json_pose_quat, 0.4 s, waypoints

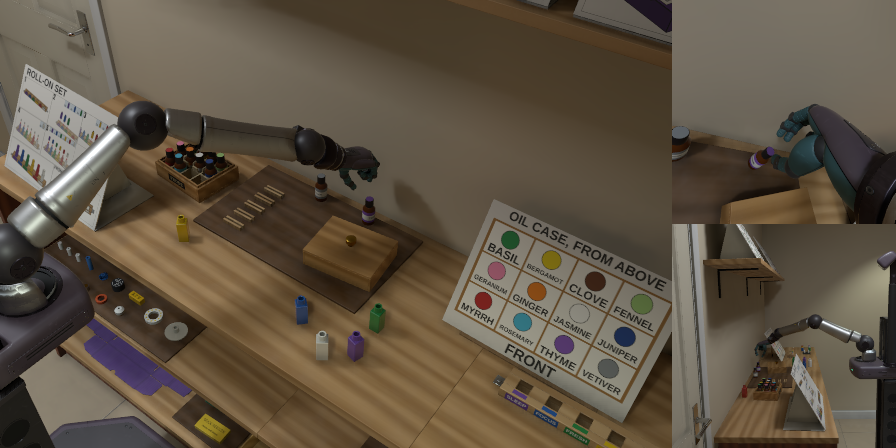R 788 -309 149, 23 -8 -97, 92 -31 24, 29, tips 15 25 124, 24 69 125, 7 69 126, -10 40 66, -21 39 60. Base. Camera -330 -1042 1207, 60 43 -67, 59 -80 2
{"arm": {"position": [0.788, -0.309, 0.149], "rotation": [0.101, 0.807, 0.578, 0.069], "gripper": 0.029, "thumb": [0.015, 0.025, 0.124], "index": [0.024, 0.069, 0.125], "middle": [0.007, 0.069, 0.126], "ring": [-0.010, 0.040, 0.066], "little": [-0.021, 0.039, 0.060]}, "base": [0.000, 0.000, 0.000]}

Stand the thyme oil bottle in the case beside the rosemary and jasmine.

{"arm": {"position": [0.807, -0.326, 0.093], "rotation": [0.107, 0.819, 0.559, 0.075], "thumb": [0.015, 0.025, 0.125], "index": [0.024, 0.068, 0.125], "middle": [0.006, 0.069, 0.126]}}
